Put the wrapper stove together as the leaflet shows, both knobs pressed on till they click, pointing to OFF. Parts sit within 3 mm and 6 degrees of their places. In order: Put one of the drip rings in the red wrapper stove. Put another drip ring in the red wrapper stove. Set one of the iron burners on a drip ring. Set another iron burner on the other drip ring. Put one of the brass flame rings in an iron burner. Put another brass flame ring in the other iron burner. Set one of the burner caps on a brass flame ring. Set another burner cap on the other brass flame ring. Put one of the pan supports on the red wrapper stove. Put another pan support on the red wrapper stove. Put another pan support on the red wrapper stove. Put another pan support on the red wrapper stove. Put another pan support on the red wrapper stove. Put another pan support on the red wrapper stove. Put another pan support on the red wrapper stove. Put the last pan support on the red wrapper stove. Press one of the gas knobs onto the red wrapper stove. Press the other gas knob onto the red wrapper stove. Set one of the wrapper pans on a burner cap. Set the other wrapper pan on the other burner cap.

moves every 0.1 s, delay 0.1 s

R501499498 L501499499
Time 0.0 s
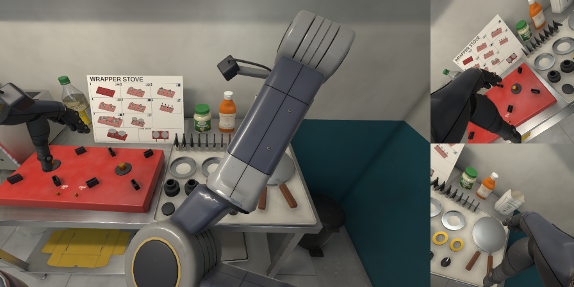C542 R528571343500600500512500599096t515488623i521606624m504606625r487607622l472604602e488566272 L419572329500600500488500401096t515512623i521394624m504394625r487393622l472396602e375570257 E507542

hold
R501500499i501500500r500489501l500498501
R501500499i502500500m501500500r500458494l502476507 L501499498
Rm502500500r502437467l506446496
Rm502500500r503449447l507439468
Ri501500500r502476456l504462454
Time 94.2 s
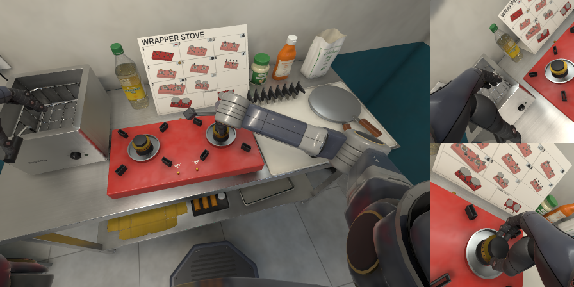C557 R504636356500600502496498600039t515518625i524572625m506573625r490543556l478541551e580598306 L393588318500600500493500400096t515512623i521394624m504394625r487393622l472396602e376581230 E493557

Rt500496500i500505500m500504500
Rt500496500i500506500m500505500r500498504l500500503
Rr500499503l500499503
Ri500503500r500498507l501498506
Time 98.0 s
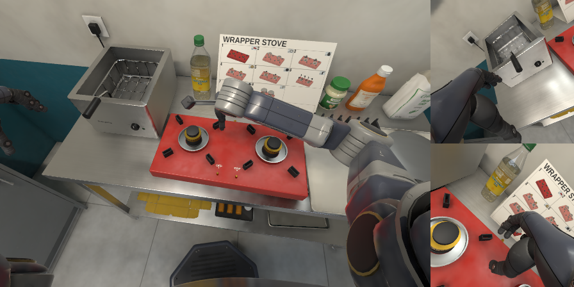C557 R504626356500600502496498600052t515513625i524580625m506580625r490540566l479540559e580594309 L393588318500600500493500400096t515512623i521394624m504394625r487393622l472396602e376581230 E493557

R503500500500499500500t500501500i500499500m501499500 B500500500
R510501501500496499500t500509500i500491500m501491500
R519502503500492498500t500512500i500488500m500488500
R532503505501486496500t500512500i499488500m500488500
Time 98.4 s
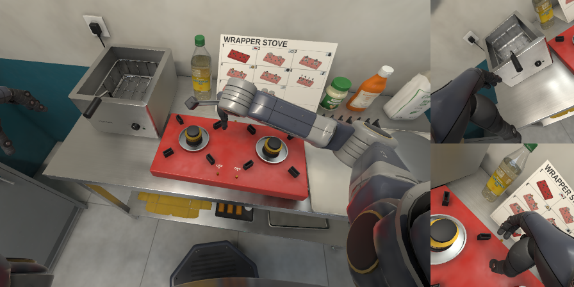C557 R507626357501600501492499600043t515517625i524575625m507575625r490540566l479540559e582594309 L393588318500600500493500400096t515512623i521394624m504394625r487393622l472396602e376581230 E493557

R543505507501482495500t500511500i499495500m500495500e540493475
R551506509501478494500t500504500i500495500m500495500e544489470
R556507510502476493500t500504500i500496500e542487466
R557508511503475493500t500503499i500497500e538485464
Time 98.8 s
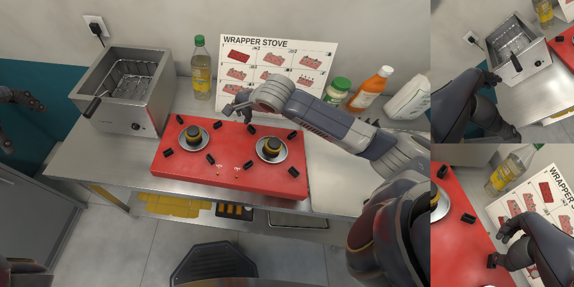C557 R526629361509599505463499593022t515528625i524566625m506566625r490540566l479540559e598591298 L393588318500600500493500400096t515512623i521394624m504394625r487393622l472396602e375581230 E493557

R557507510504474494500t500502500e532483465
R556507510504475494500t501506498i500497499m500497499r500500499
R555507510505476494500t500499500i500499500m500499500r499500500
R553507509506476495500t500499500r499500500e515487479
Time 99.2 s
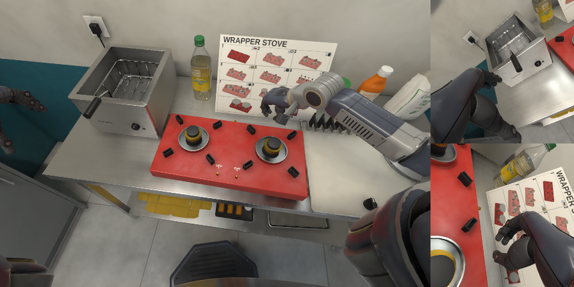C557 R551633366515598515431500573015t515533624i524562625m506563625r490540566l479540559e612584283 L393588318500600500493500400096t515512623i521394624m504394625r487393622l472396602e375581230 E493557

R552507509506476496500r500500501
R553506509506476496500m500501500
R554507509506475496500
R551508508506477497500
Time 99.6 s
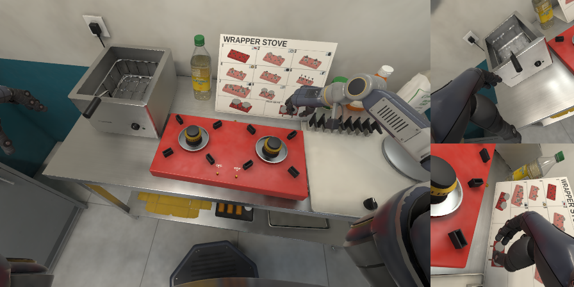C557 R572635371514595527412499548017t515531624i524563625m506563625r490540566l479540559e616582275 L393588318500600500493500400096t515512623i521394624m504394625r487393622l472396602e375581230 E493557

R545508507506479498500e494505510
R535508506505483498500e494501513
R524507504504488498500e495500513
R514506502502494499500e496500508
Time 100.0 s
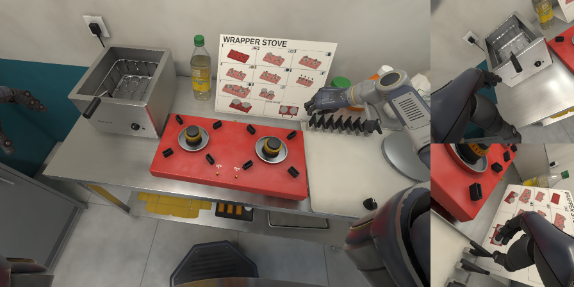C557 R593639375506592539401499517018t515531624i524563625m506563625r490540567l479540559e614586278 L393588318500600500493500400096t515512623i521394624m504394625r487393622l472396602e375581230 E493557

R506501500501498499500
hold
hold
hold
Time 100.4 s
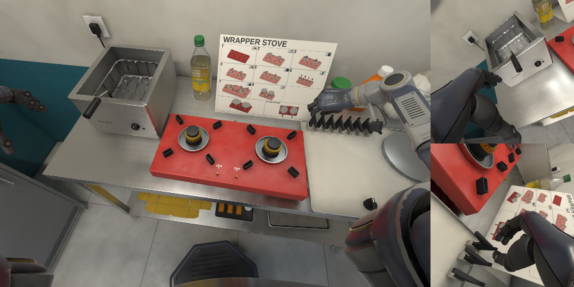C557 R596640375505591540401500513018t515531624i524563625m506564625r490540567l479540559e613586279 L393588318500600500493500400096t515512623i521394624m504394625r487393622l472396602e375581230 E493557

hold
R499500499
hold
hold
R500501499
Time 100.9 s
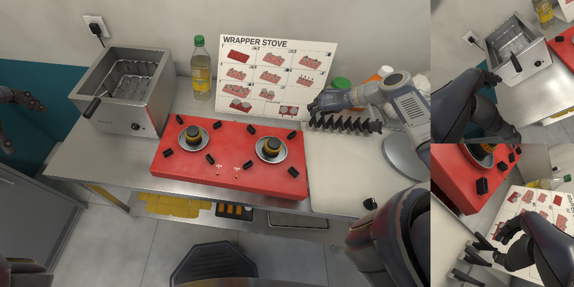C557 R595641375505591540401500513018t515531624i524563625m506564625r490540567l479540559e613586279 L393588318500600500493500400096t515512623i521394624m504394625r487393622l472396602e375581230 E493557

R500507499
R499513499
R499516499t500504499i500498499m500498499r500500499
R500515499t500502500i500498500m500498500
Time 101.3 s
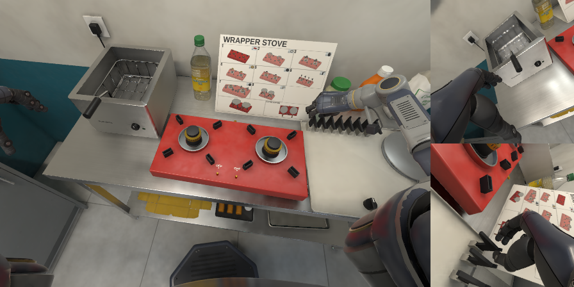C557 R595645376505591540401500513017t515531624i524563625m506563625r490540567l479540559e612588280 L393588318500600500493500400096t515512623i521394624m504394625r487393622l472396602e375581230 E493557

R500508499t500503500m500499500
Rt501506498i500497499m500498499r500500498l500500498
Rt500499500i500501500m500501500r500500501l500499501
Rt500501501i500497501m500497501r500500501
